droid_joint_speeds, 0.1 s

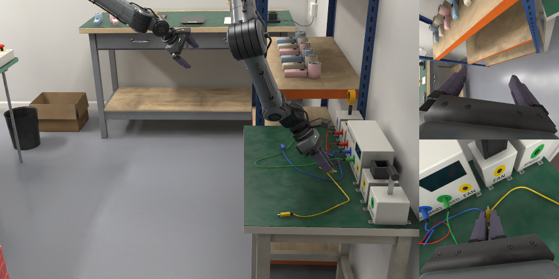R joints -33 39 -24 83 29 -39 -99, 198 -523 60, 33 -52 -79, -84 -54 1, 11. L joints -58 40 -24 130 35 -24 129, 212 269 257, 71 0 -71, -66 -35 -66, 94. Torso joints 708. Base. Camera -935 -1464 833, 53 74 -42, 81 -59 -2

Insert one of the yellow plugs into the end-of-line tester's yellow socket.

[0.10, 0.28, -0.19, -0.11, -0.29, 0.58, -0.17, 1.00, 0.00, 0.00, 0.00, 0.00, 0.00, 0.00, 0.00, 0.00, 0.000, 0.000, 0.000, 0.00]
